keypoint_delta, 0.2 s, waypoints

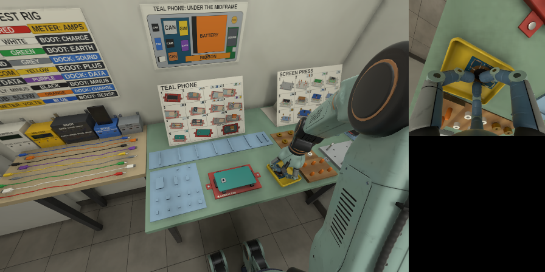R 344 589 354, 0 100 -1, -31 1 95, 12, tips 0 -13 132, 12 7 132, -12 7 132. Base. Head -14 46. Camera 1396, 0 72 70, 100 0 0

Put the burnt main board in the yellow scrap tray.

R500502500496499511504499489t500506496i491495494m509495493 E500500
